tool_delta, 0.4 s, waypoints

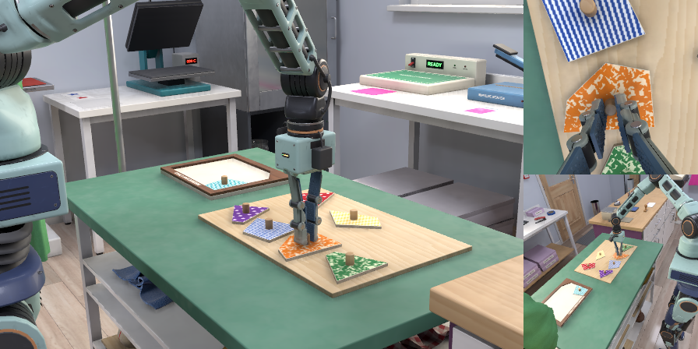R 65 437 1128, -1 100 0, 75 1 66, 14. Base. Camera 477, -1 28 96, 100 4 0

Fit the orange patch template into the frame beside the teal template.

R500500489500500500486 B500500500
